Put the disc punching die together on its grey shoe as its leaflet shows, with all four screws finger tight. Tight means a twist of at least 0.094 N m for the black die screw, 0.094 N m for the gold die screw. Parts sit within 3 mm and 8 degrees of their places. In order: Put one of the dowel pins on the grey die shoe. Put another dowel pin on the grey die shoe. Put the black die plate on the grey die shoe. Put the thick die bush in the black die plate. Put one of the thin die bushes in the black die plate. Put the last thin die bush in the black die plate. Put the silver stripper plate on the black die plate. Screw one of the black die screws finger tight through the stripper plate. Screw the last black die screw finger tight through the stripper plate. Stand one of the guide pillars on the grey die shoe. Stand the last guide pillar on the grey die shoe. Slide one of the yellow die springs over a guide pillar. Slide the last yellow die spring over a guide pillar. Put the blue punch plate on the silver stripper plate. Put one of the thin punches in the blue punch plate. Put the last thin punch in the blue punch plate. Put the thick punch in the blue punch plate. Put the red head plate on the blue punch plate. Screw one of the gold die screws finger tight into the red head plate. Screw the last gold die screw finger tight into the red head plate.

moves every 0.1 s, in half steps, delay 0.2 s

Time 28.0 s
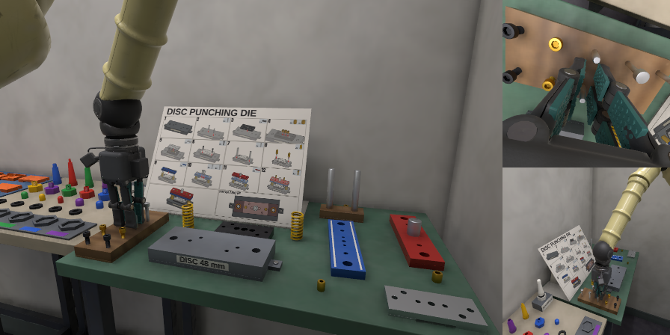C514 R436567408499600500531500595007e491419350

hold
R498488500
R498474500
R500456498
R502446498e522482466
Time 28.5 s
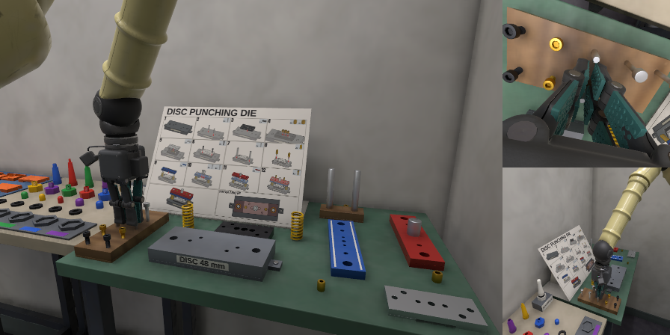C514 R436565408499600500531501595007e492419350

R513454491e528486465
R526470487e532490465
R547488475e542494462
R568496465e553494455
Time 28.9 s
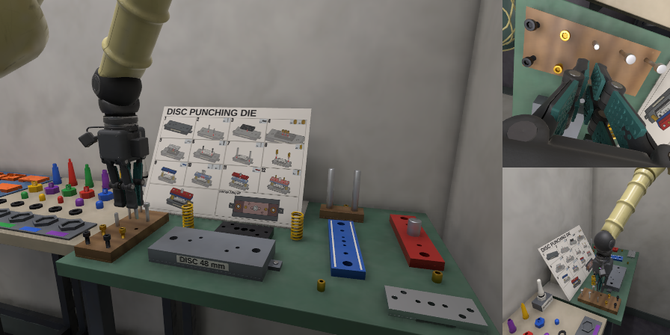C514 R438556407499600500531500595007e496415343

R583502457e560496446
R590502453e563498440
R592504452e565502435
R592502452e564504433
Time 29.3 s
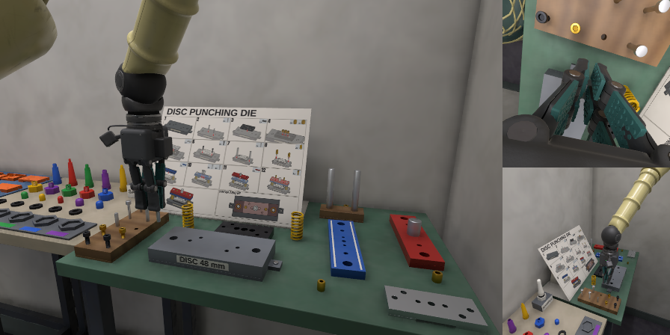C514 R453555399498600500531501595007e507414333

R592502452e562506428
R590502453e558508428
R581502457e552510433
R566504463e540508444
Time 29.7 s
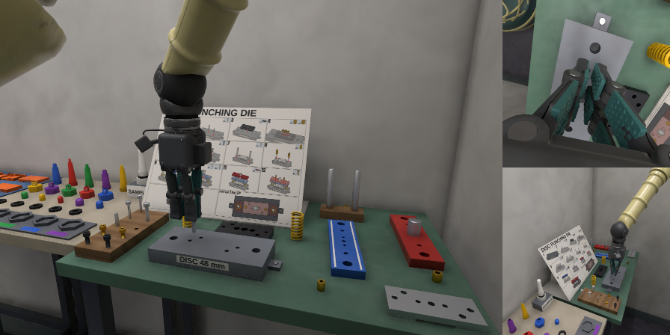C514 R475556387498600500531501595007e525416314

R545506477e524506466
R526508487e509504487
R513508495
R504508498500502498500
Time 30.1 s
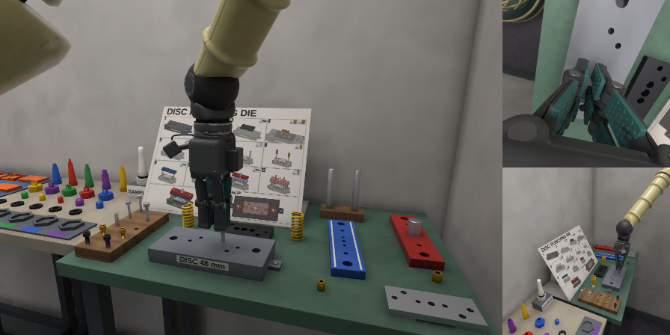C514 R485557381498600500530501595007e532418305

hold
hold
hold
hold
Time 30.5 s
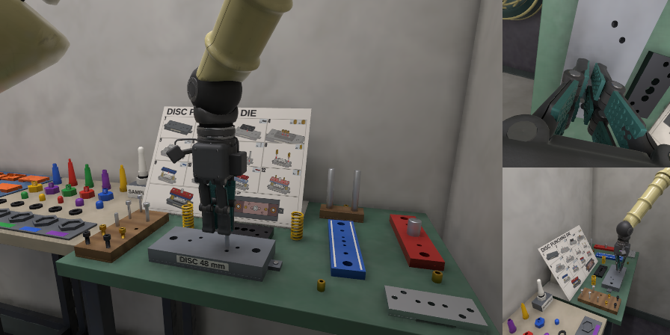C514 R486558380499600500531501595007e531418306

hold
R498502500
R498504500
R498508502500498500500
R498510502
R498510500
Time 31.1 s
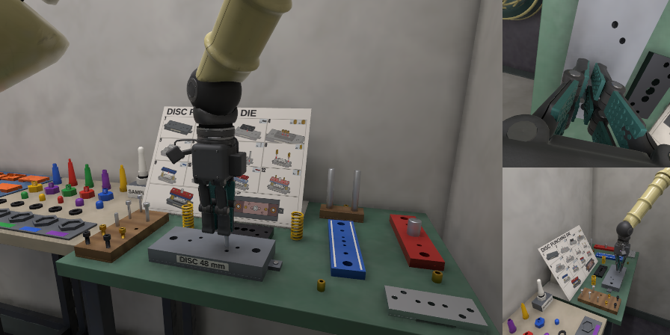C514 R486559380499600500531500595007e531418306

R498508500
R498508500
R500510500
R500510500
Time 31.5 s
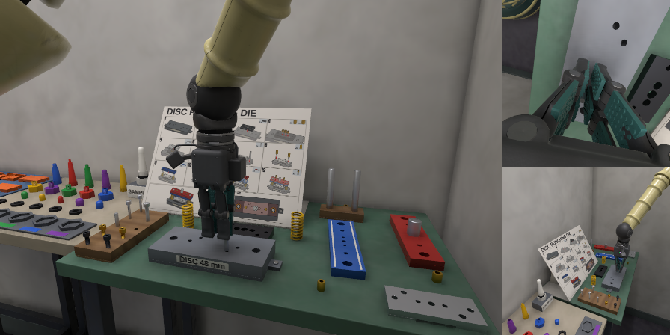C514 R486561381499600500531501595007e531418308

R498510500
R498510500e503506506
R498510500
R500510500
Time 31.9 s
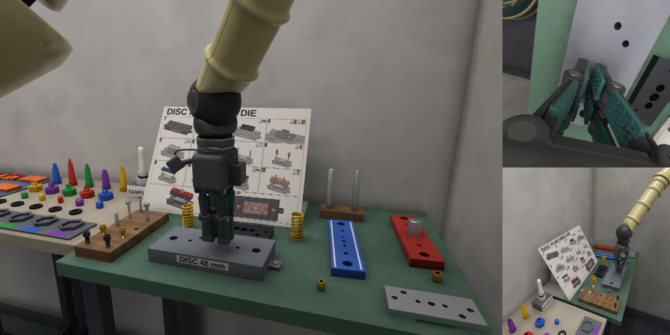C514 R486563381499600500530501595007e530419310

R498510500
R498508500
R498508500
R498506500
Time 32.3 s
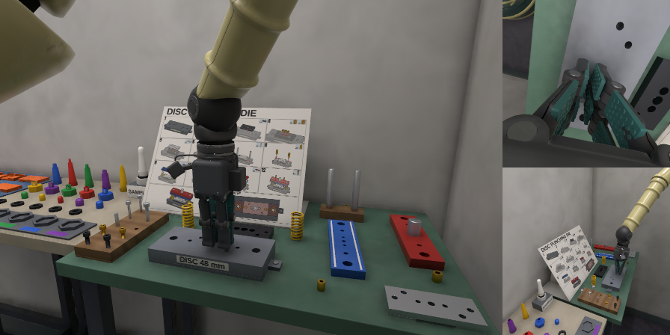C514 R486565381499600500531501595007e530420312

hold
hold
R500500500500500500500
hold
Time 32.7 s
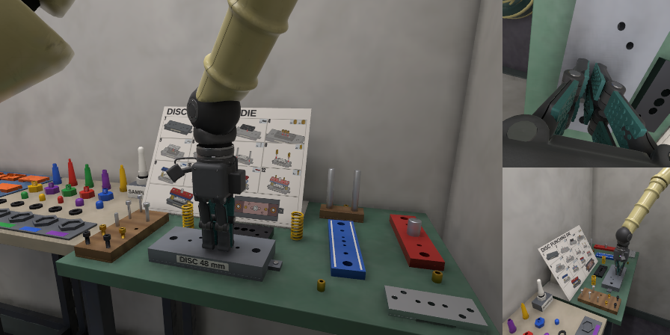C514 R486566380500600500530500595007e530420313

hold
hold
R498500500500500500513
hold
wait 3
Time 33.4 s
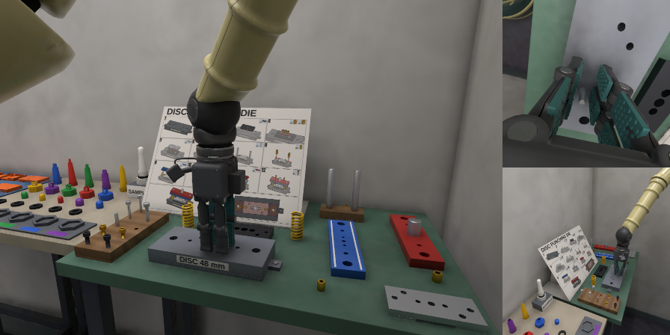C514 R486566381500600500530500595020e530420313

hold
R500488500
R500476500
R498458500
R496446502
R485452506
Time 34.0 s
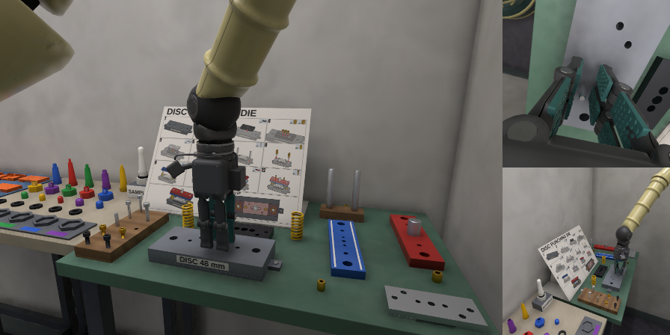C514 R486563380500600500530500595020e530418308

R470468515500500500506e492492501
R447486526
R426496536
R411500543
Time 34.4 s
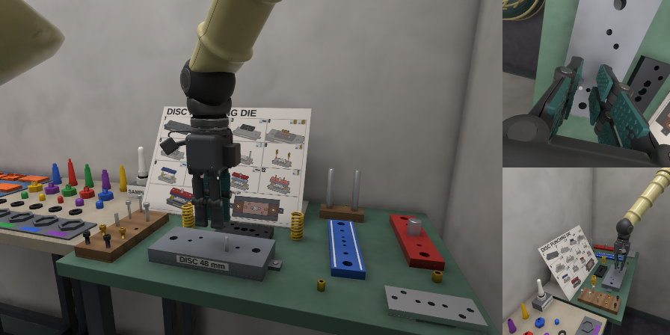C514 R483554382500600500531500595020e529416306

R402500546e439494576
R402500546500500502500
R404502546
R400500547
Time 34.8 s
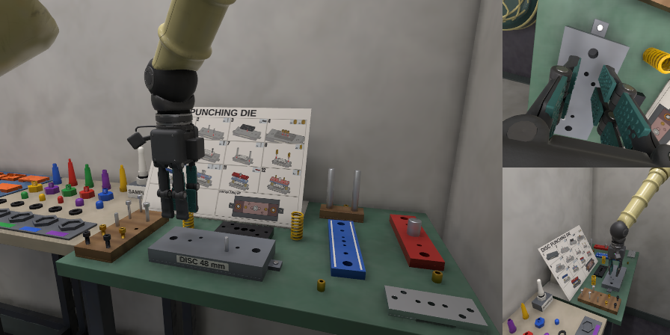C514 R462554392500600500531500595026e513413325

R398500549
R402500548e433508563
R407502544e440512556
R419502539e445510546
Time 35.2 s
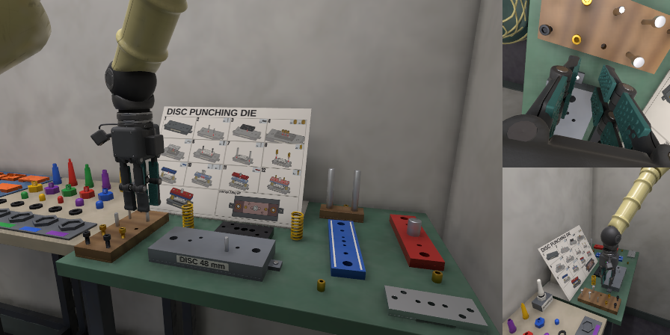C514 R444554402500600499531501595026e501413336

R434504531e454508537
R458510520
R481516510
R493516505
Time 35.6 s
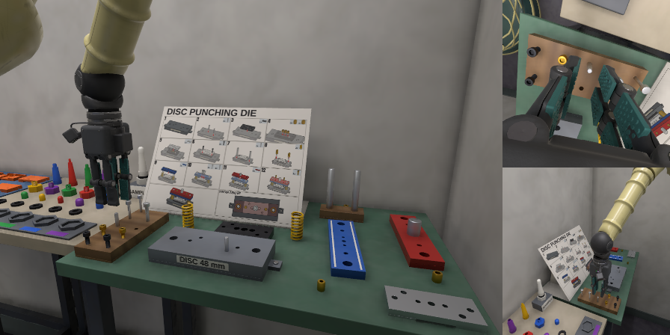C514 R427554410500600499531501595026e488415347

R498512502
hold
hold
hold
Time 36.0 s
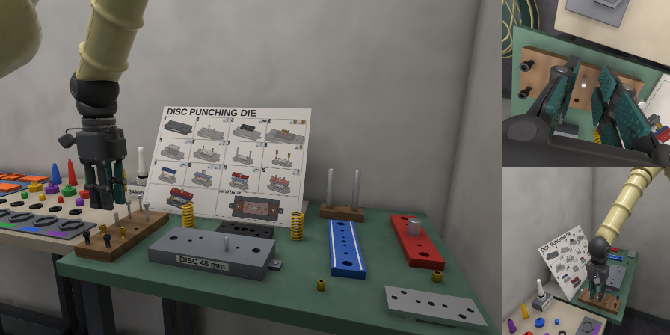C514 R424558412500600500531501595026e485417350

R502506500
R502516500
R502528500
R500534500
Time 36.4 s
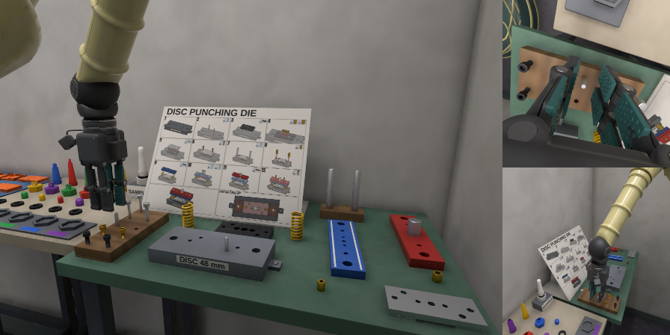C514 R424559412499600500531500595026e485417350

R500530500
R500522500
R500514500
R498508500
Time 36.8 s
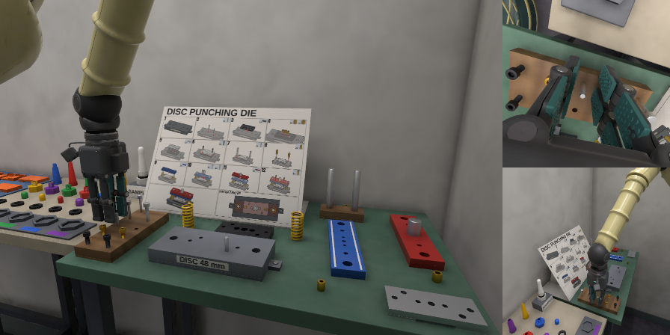C514 R425565412500600500531501595026e483419354

hold
R500500500
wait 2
R500500500500500500474
hold
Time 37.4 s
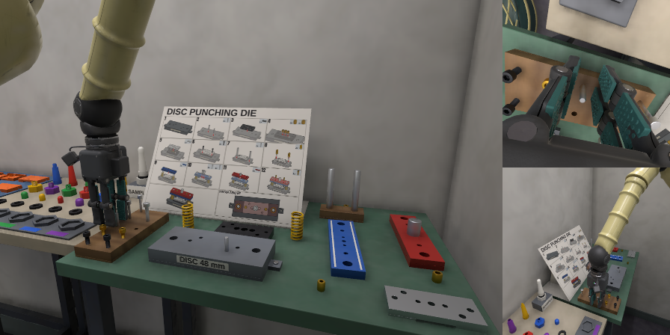C514 R425567412499600500531500595026e482420355

hold
hold
hold
hold
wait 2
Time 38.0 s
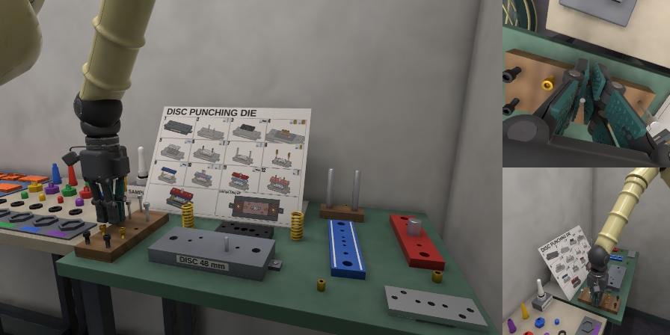C514 R425567412499600500531500595007e482420355

R498486500
R498472500
R500456498e521486476
R504448496
R521458492
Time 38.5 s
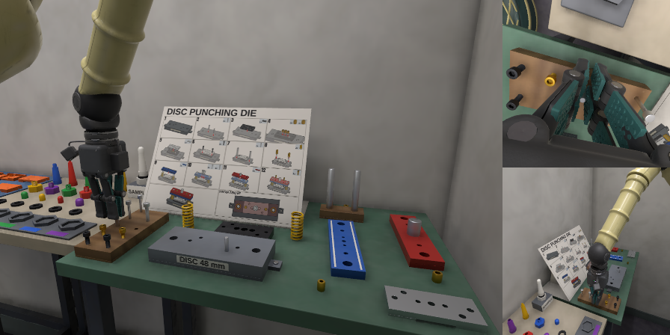C514 R425561412499600500531500595007e484418352

R538474486500500500500
R563490479
R584500471
R596502466e574500452
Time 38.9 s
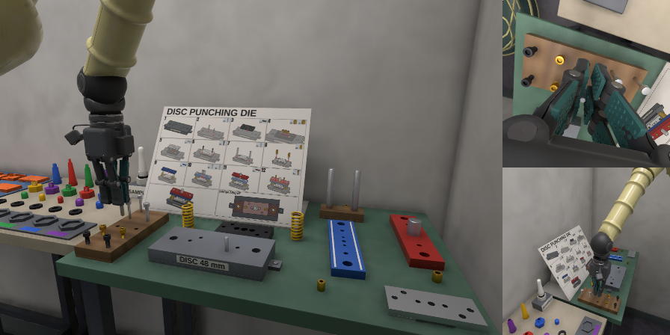C514 R430555410499600500531500595007e490415347

R601502463e578502446
R601502463e575504442
R600502465e569504439
R592502466e563506442
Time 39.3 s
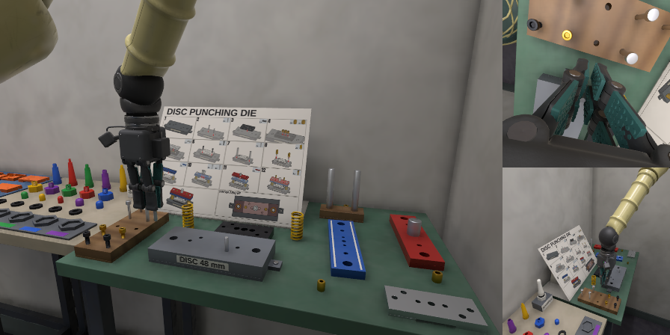C514 R451556402498600500531500595007e505415336

R577502472e552506451
R555506480
R532508487
R515508496
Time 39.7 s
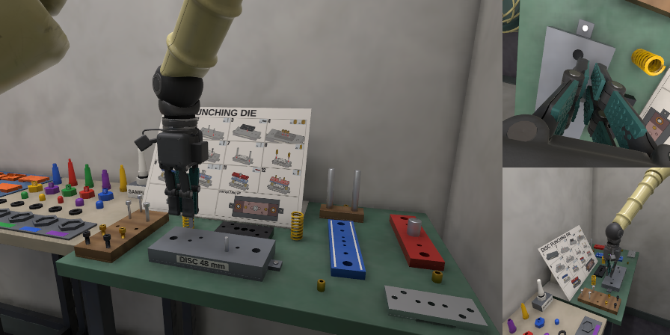C514 R470557394498600500531500595007e521417322

R504506500
R500504500
hold
hold
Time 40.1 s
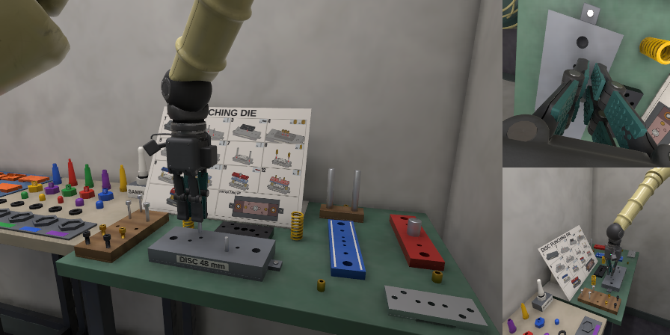C514 R472558394499600500531500595007e522417322

hold
R500502502
R500506502
R500510500500502498500
R498510500
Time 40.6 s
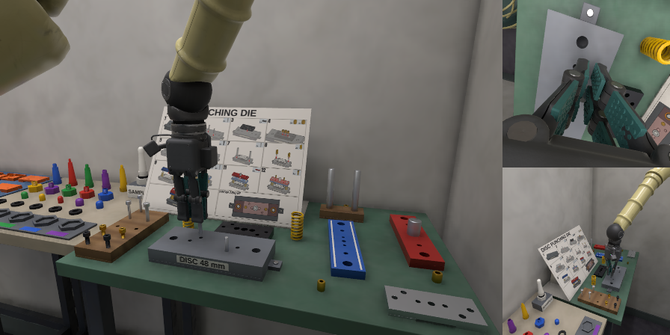C514 R472559394499600500531500595007e522417322

R498510500
R500512500
R500512500
R500510500
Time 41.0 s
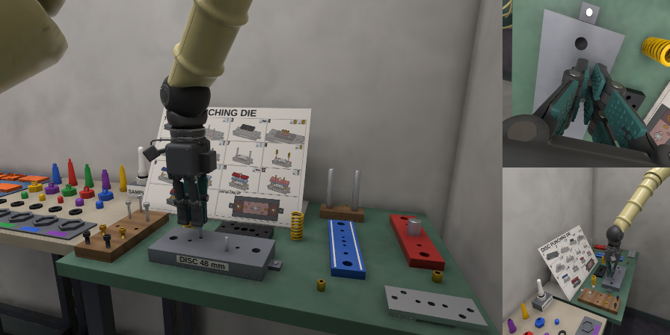C514 R472561394500600500532500595007e520418324

R498510500
R498512500
R500512500
R500510500
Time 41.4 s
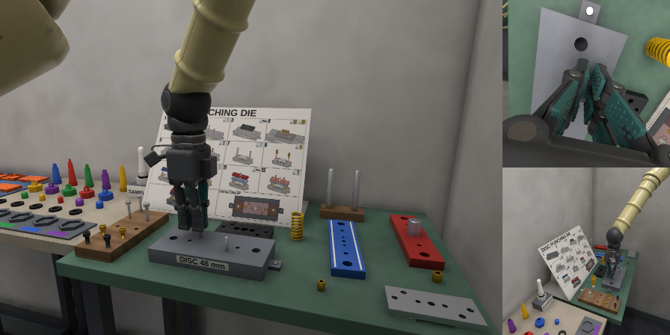C514 R472564394500600500531500595007e519418326

R498510500
R498510500
R498508500
hold
